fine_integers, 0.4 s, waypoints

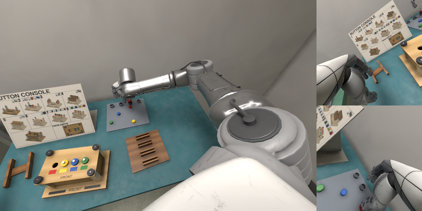R 744 -237 926, -1 0 -100, 99 13 -1, 57, tips 13 14 134, 25 87 136, 7 87 135, -11 43 71. L 566 402 992, 0 0 -100, -97 26 0, 44, tips 14 -20 134, 25 -80 135, 6 -81 135, -10 -43 71. Base. Head -38 47. Camera 118 -48 1516, 53 -42 -73, -62 -79 0
74441,-23730,92551,-20672,-23564,79,5673,1262,1426,13403,2546,8708,13566,682,8731,13519,-1077,4346,7119,56565,40154,99234,19101,-24908,19,4398,1361,-2033,13405,2523,-8026,13548,648,-8077,13534,-1048,-4343,7125,0,0,0,-6646,8209

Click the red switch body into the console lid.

77660,-30431,90276,-20927,-23440,-48,5715,1266,1365,13405,2545,8664,13566,680,8736,13516,-1130,4378,7042,56583,40158,99254,19098,-24906,17,4403,1351,-2045,13405,2521,-8021,13550,646,-8072,13537,-1047,-4343,7134,-4,-2,0,-6624,8208
